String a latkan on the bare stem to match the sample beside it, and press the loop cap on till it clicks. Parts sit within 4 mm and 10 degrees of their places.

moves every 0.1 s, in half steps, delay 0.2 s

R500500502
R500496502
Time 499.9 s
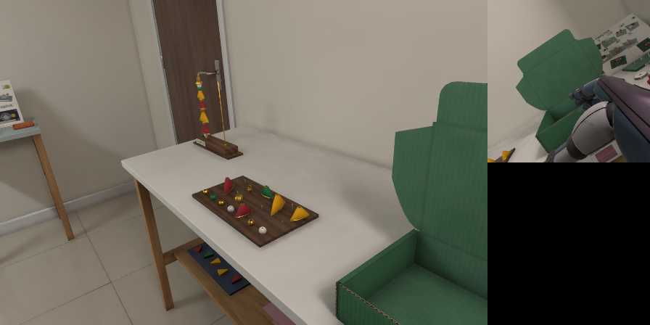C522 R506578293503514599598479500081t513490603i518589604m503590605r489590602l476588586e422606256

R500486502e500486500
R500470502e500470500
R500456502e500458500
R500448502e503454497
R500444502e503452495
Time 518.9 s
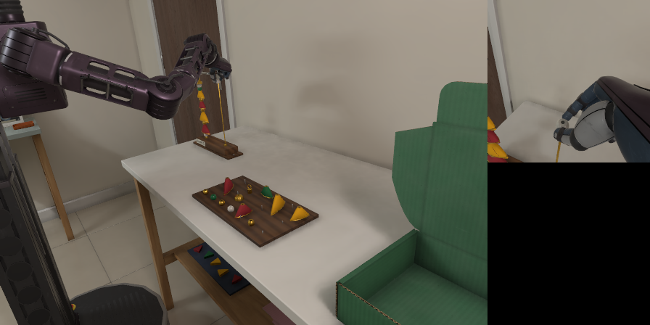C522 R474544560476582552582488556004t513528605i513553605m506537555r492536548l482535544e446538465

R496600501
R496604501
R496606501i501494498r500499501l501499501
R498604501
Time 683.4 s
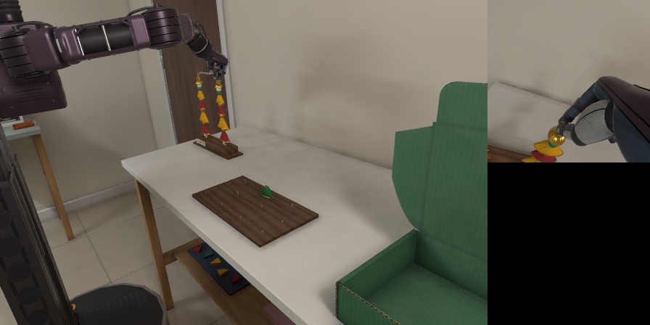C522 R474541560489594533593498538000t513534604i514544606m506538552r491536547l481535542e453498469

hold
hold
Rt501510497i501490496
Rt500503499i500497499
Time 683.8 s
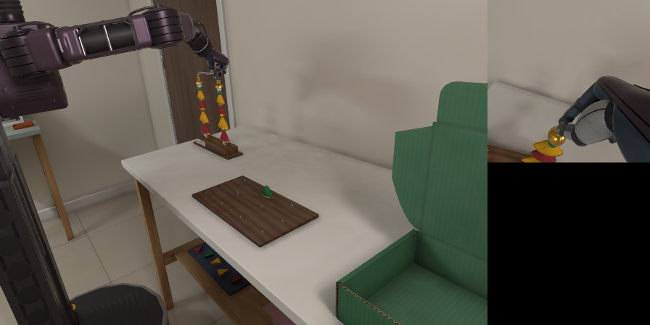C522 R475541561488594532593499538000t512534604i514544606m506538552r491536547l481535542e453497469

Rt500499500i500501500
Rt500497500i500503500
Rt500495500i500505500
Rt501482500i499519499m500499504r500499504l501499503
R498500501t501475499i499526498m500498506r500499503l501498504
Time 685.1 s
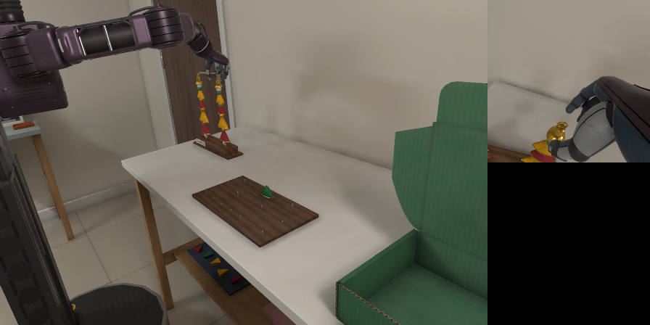C522 R475541561488594532593499538026t513513604i513566605m506537562r491534554l482533549e453497469

R500486494502500500500
R504474483504500501500
R511466464507500504500e505484456
R520462445511500505500e506486436
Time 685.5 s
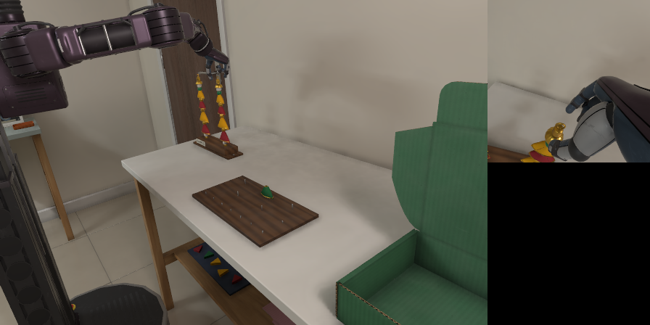C522 R475539560488594533593499538026t513513604i513566605m506537562r491534555l482533550e453497469

R526462432513500505500e504492419
R527466426511500507500
R527466428511500507500
R523470434511500505500
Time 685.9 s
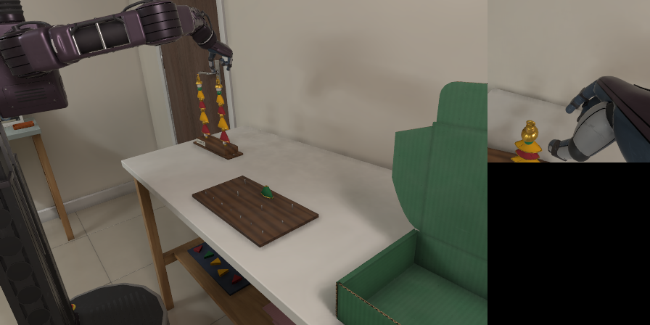C522 R480532548485590540593499538026t513513604i513566605m506537562r491534555l482533550e454495457

R519476449509500504500
R513484466
R506490483
hold
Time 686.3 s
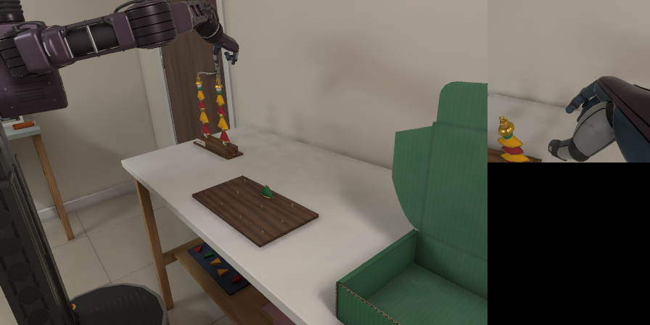C522 R485527536481587546593500538026t513513604i513566605m506537562r491534555l482533550e453495442

R498498501500500500500
hold
R496500501
hold
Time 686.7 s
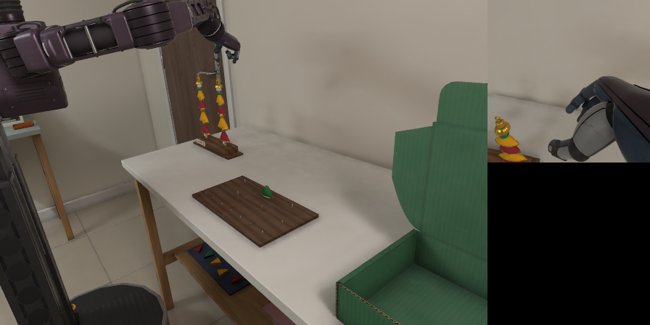C522 R485526535481587546593500538026t513513604i513566605m506537562r491534555l482533550e452495441

hold
hold
hold
hold
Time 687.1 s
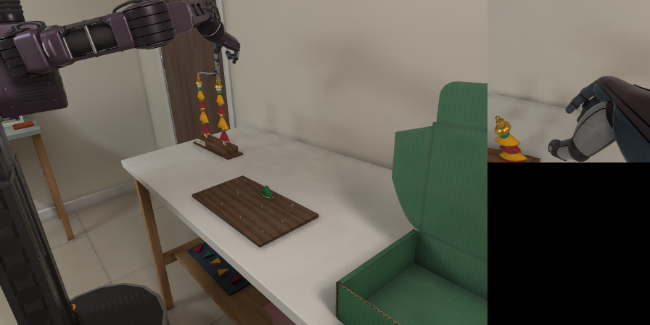C522 R485526535481587546593500538026t513513604i513566605m506537562r491534555l482533550e452495441

hold
hold
hold
hold
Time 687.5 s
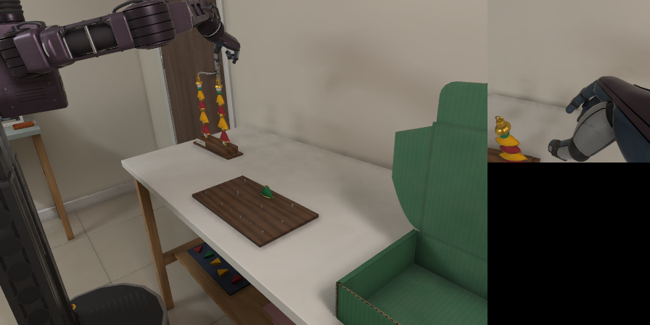C522 R485526535481587546593500538026t513513604i513566605m506537562r491534555l482533550e452495441

done
